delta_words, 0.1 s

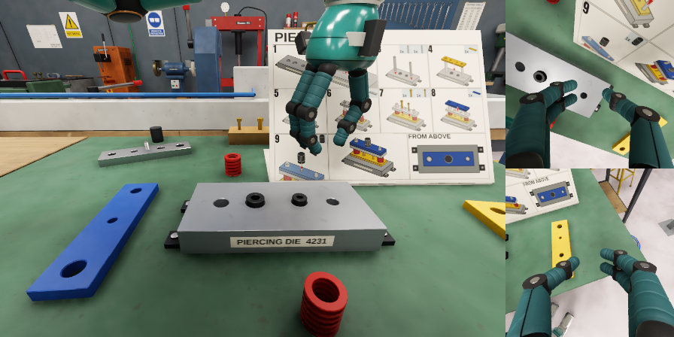R 412 74 65, 19 72 67, 96 1 -28, 30, tips 0 -24 146, 12 23 147, -12 23 146. L 102 90 285, -2 100 4, 90 0 43, 36, tips 0 27 146, 12 -26 147, -12 -26 147. Base. Head 46 26. Camera 1052, 0 44 90, 100 0 0

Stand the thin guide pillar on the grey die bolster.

R right 0 open 1t500501500i500500500m500500500 L left 53 up 21 away 25 tipaway 5 cw 12 tipleft 2 open 1t500500500i500500500m500499500 B500500500
